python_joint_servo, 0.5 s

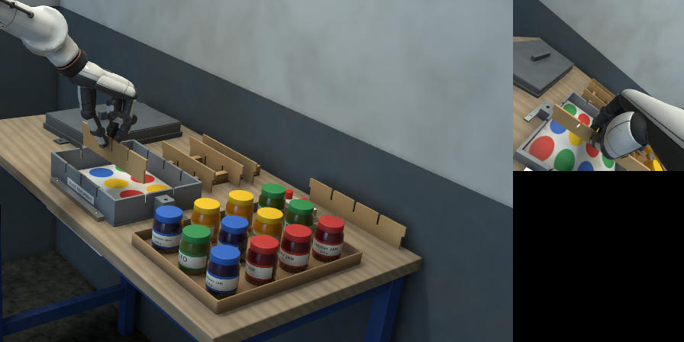R joints -11 -21 136 -12 26 -2, 503 96 125, 9 -2 -100, 98 18 9, 0, tips 22 56 176, 34 75 178, 9 75 178, -15 61 79, -31 59 72. Torso joints 401. Base. Camera 9 -1335 690, 49 79 -38, 87 -48 12
arm.servo_j([-0.191, -0.364, 2.380, -0.217, 0.457, -0.036])
arm.gripper.move(0.000)
arm.move_thumb(0.022, 0.056, 0.176)
arm.move_index(0.034, 0.075, 0.178)
arm.move_middle(0.009, 0.075, 0.178)
arm.move_ring(-0.015, 0.061, 0.079)
arm.move_little(-0.031, 0.059, 0.072)
torso.move(0.401)
base.move(0.000, 0.000, 0.000)

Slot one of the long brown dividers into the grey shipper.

arm.servo_j([-0.156, -0.367, 2.388, -0.083, 0.443, -0.194])
arm.move_thumb(0.026, 0.082, 0.166)
arm.move_index(0.031, 0.062, 0.173)
arm.move_middle(0.007, 0.063, 0.172)
arm.move_little(-0.030, 0.059, 0.073)
